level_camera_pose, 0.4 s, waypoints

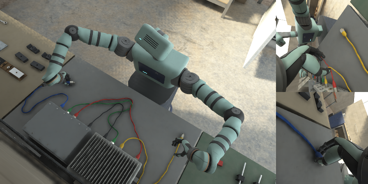R -359 1125 757, 29 96 0, 1 0 100, 16, tips 13 23 105, 20 50 106, 6 51 106. L 270 984 292, -53 85 0, -1 -1 -100, 34, tips 13 -16 104, 20 -62 105, 5 -63 105. Base. Camera 1141, 7 85 53, 100 -9 0
R410781439529596500501500600016t500500500i500500500m500500500 L568746323447585500499499400034t500500500i500500500m500500500 B500500500

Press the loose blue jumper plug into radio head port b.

R410782439529596500501500600000t502521493i498491495m499490494 L567746323447585500499500400035
